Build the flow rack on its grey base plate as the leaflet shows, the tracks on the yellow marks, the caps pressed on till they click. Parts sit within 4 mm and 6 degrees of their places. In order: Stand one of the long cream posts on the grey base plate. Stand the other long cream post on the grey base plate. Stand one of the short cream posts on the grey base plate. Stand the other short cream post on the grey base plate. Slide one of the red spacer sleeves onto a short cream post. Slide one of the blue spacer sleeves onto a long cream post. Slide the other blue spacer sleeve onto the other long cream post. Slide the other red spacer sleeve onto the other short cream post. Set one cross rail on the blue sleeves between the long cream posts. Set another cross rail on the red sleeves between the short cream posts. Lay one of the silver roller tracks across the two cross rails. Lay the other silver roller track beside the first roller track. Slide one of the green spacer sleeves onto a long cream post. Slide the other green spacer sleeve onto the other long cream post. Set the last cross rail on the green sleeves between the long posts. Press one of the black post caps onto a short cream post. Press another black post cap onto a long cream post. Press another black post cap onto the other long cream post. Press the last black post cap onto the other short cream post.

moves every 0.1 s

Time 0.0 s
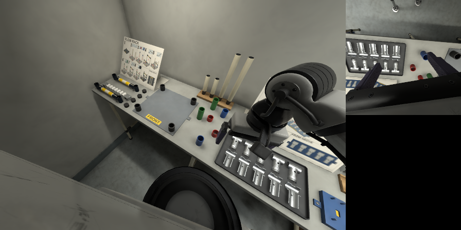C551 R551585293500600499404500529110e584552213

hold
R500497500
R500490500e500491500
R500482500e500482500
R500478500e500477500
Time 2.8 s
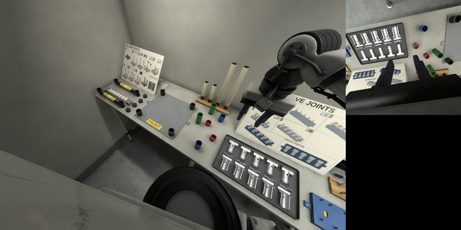C550 R565579314500600500415500553046e585540229

B523505496
B513504497
B504506498
B502512497
B505522496
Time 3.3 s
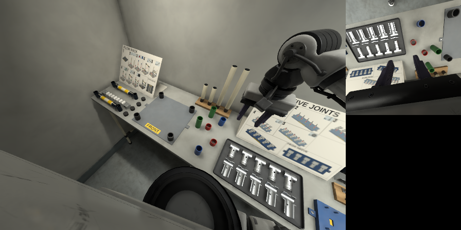C550 R565579314500600500415500553046e585540229

B508530494
B510535493
B511536492
B510535492
B509531493
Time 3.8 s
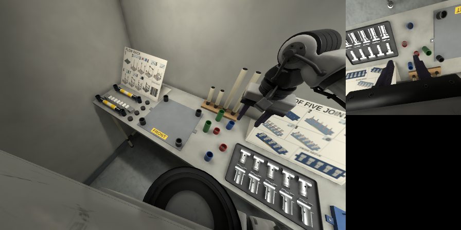C551 R565579314500600499415500553046e585540228

B507525495
B505516497
B502507498
hold
hold
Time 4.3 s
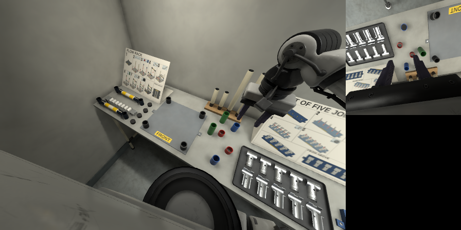C551 R565579314500600499415501553046e585540228

hold
hold
hold
hold
R507489510500504500500
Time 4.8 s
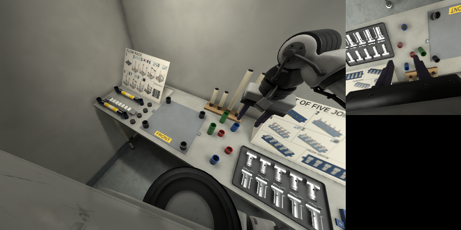C551 R565579314500600499415500553046e585540228

R514479522500509500500
R520472531500512500500e503490532
R524471536500514500500e504494539
R527474540500516500500
R529478543500516499500
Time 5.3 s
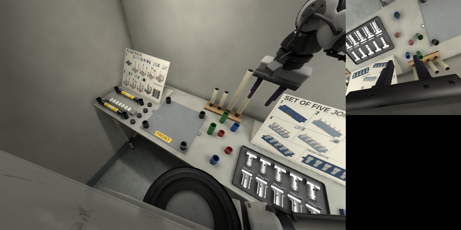C551 R576565330499600499429500570046e586534245

R530482545500516499500
R530487546500516499500
R531493546501515499500
R532496547501515499500
R532499547500515499500
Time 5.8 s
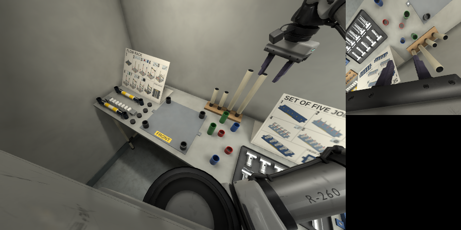C551 R590559352499600499449500586046e582531270

R531500547500515499500
R529501544501513499500
R526502538501512499500
R518509526501510498500
R510514514500508498500
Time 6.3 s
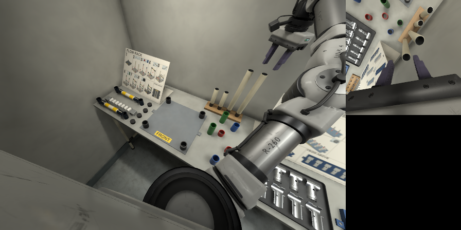C551 R605560375499600499474500596046e572535298

R505511505
R502504502
hold
hold
R501513500
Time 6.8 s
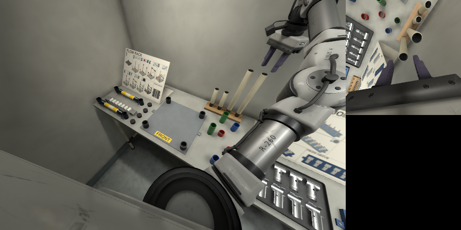C551 R606563376500600499477501597046e571536300

R502526500501501500500
R502532500
R501530500
R500527500
R500524500
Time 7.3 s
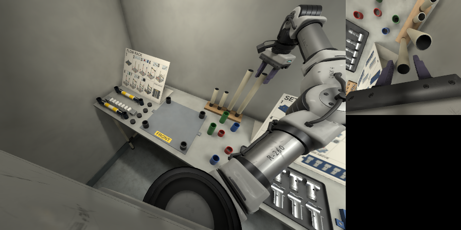C551 R607579376500600500478500598046e578542294

R500514500
hold
hold
R500499500500500500470
hold
hold
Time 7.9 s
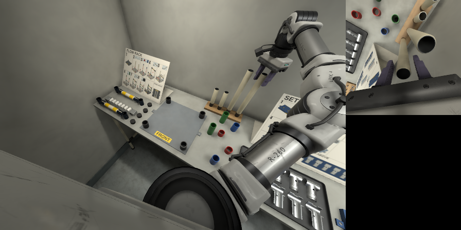C551 R607581376500600500478500598046e579544293

hold
R500500500
hold
hold
hold
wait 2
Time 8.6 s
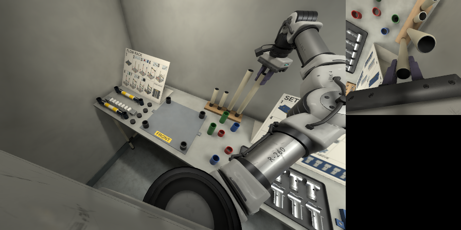C551 R607581376500600500478500598026e579544293

R500486500
R500472500
R498461499500499500500
R496459496500497500500
R490464490500493500500
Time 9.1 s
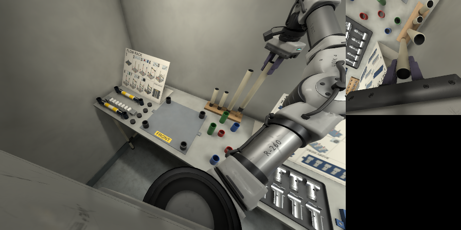C551 R606567376499600500476500597026e574538297

R484471483500489500500
R478476477500485500500
R475478475500483500500
R472479476500482500500
R469482479500482501500
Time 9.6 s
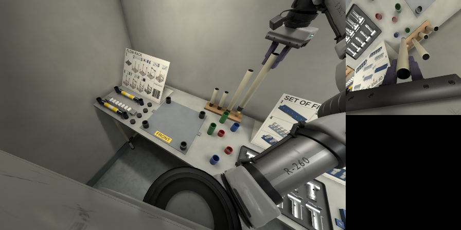C551 R593553363500600500448500585026e577530283

R466486483500482501500e501489480
R464490488499481501500
R461495494499481500500
R458499499500482500500
R460504504500482500500
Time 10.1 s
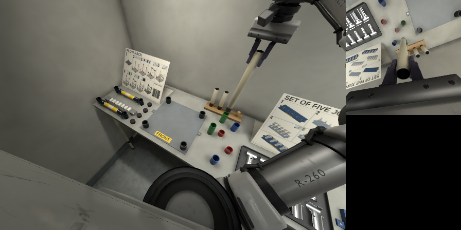C551 R573549359500600500423500563026e578526276

R463508509500482501500
R466513516500482501500
R469518520500482500500
R472522522500482500500
R474522524500482500500
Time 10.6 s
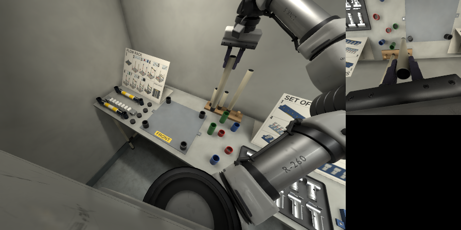C551 R556558369500600499406500534026e577531286

R477522523500484500500
R480522520500486500500
R486522513500490501500
R493521506
R498513501500499500500
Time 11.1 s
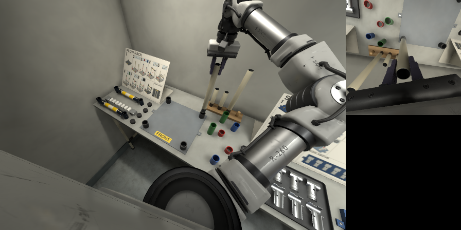C551 R549569376500600499401500517026e576537294

R500504500
hold
hold
R500500500
R500502500e500497498
R500504500501500500500
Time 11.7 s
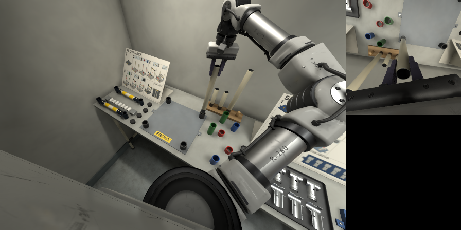C551 R549572376500600500401500516026e576538294

R500505500
R501505500
R501505500
R500505500
R499505500
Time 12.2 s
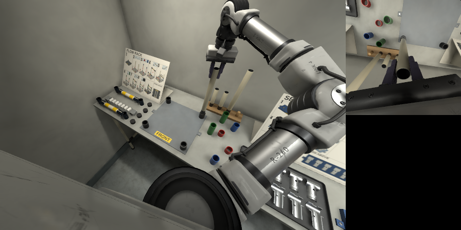C551 R549574376500600500401500517026e577539294

R500505500
R500505500
R500504500
R500504500
R500505500
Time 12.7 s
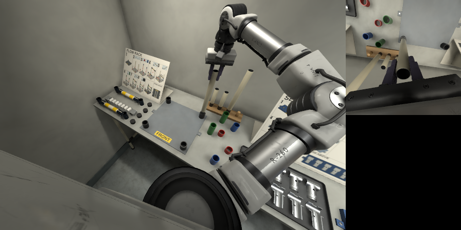C551 R549577377500600500401500517026e577540294

R500505500
R500505500
R500505500
R499505500
R499504500
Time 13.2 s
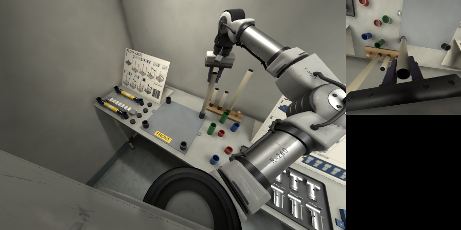C551 R549580377500600500401500517026e578541293

R500505500
R500505499
R500505499
R500504500
R500504500
